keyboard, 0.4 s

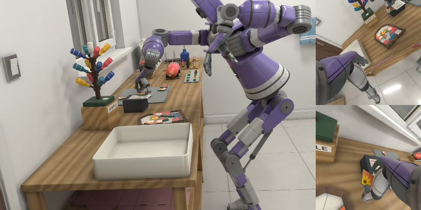R -122 449 1828, 6 100 -7, -65 9 76, 23, tips 17 20 107, 17 72 108, 6 45 63, -10 42 56. L 240 276 1454, 30 94 -15, 95 -30 -3, 96, tips 15 12 123, 21 -106 124, 4 -106 125, -12 -107 122. Base. Camera 560, -3 27 96, 99 11 0

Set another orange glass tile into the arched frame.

R> d16 f54 s71 q8 x15
